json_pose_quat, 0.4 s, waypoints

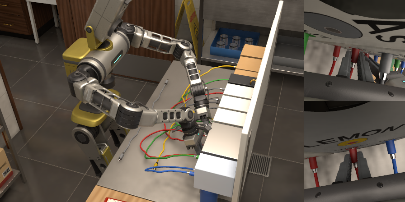R 549 -150 89, 43 -11 -89, 1 -99 13, 14. L 552 -44 117, 45 -62 -64, 1 -72 69, 14. Base. Camera 812 -1283 1297, -31 72 -62, 93 36 -4
{"right": {"position": [0.549, -0.150, 0.089], "rotation": [0.062, 0.973, 0.019, 0.222], "gripper": 0.014}, "left": {"position": [0.552, -0.044, 0.117], "rotation": [0.363, 0.902, 0.092, 0.214], "gripper": 0.014}, "base": [0.000, 0.000, 0.000]}

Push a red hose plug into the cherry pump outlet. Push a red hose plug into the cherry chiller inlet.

{"right": {"position": [0.569, -0.154, 0.092], "rotation": [0.092, 0.965, 0.020, 0.246], "gripper": 0.000}, "left": {"position": [0.572, -0.041, 0.119], "rotation": [0.393, 0.883, 0.110, 0.230], "gripper": 0.000}}
